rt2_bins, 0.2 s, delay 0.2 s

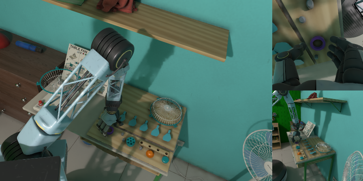R 393 -351 51, -1 2 -100, -56 83 2, 74, tips 0 -49 176, 30 48 178, 0 48 178, -30 47 178. Camera -314 -245 1151, 67 -22 -71, -18 -97 14

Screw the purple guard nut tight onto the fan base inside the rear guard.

0 128 128 124 128 128 128 144 128 132 128 128 124 128 128 124 128 128 124 128
